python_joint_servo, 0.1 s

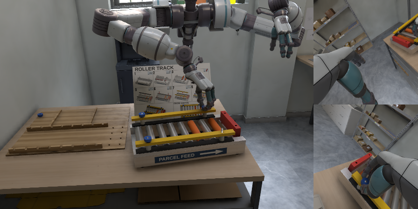R joints 115 40 -113 111 52 -44 63, 702 -28 984, 3 4 -100, 88 48 4, 20, tips 22 38 153, 34 78 154, 8 78 154. L joints 37 69 5 135 66 -94 40, 524 378 1180, 0 0 -100, -100 0 0, 119, tips 21 14 152, 30 -130 154, 6 -130 154. Torso joints 511. Base. Camera 1812 -271 1512, -91 1 -42, 4 100 -5
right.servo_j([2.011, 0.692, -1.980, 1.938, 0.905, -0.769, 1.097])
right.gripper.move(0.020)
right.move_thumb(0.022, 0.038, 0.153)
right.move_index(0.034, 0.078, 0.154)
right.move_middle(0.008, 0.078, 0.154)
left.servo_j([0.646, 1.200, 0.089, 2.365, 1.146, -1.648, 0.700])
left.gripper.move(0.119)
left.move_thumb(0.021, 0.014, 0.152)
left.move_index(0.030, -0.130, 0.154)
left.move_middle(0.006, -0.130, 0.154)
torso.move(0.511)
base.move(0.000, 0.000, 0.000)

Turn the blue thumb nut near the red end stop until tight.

right.servo_j([2.001, 0.690, -1.966, 1.948, 0.875, -0.816, 1.160])
right.gripper.move(0.005)
right.move_thumb(0.024, 0.062, 0.145)
right.move_index(0.032, 0.068, 0.151)
right.move_middle(0.008, 0.067, 0.149)
